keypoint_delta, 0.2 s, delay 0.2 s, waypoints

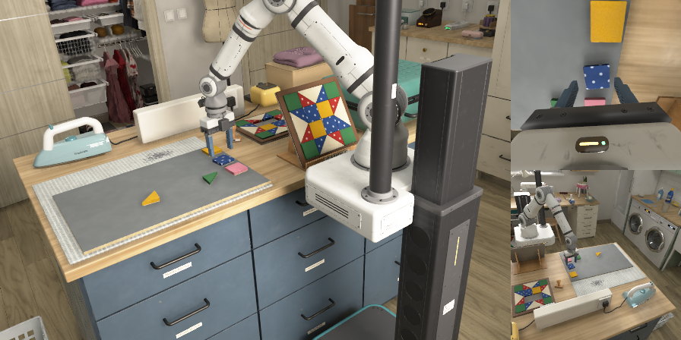R -166 624 1429, 0 100 0, 75 0 66, 69. Base. Camera 683, -3 45 89, 100 8 0

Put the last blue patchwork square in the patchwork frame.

R500504501500500500501500499 B500500500
